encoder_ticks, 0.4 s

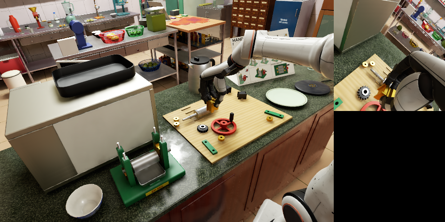R joints 38 -12 113 9 55 -56, 493 -234 165, 1 -2 -100, 99 -15 1, 24, tips 22 44 176, 30 90 178, 5 89 178, -18 85 173, -39 87 155. Torso joints 303. Base. Camera 124 412 626, 58 -59 -56, -75 -66 -9
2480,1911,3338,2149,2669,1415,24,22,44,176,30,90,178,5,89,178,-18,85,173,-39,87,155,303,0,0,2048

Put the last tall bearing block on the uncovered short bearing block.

2384,1859,3326,2158,2822,1248,9,23,59,172,30,81,175,6,84,176,-18,85,173,-39,87,155,303,0,0,2048
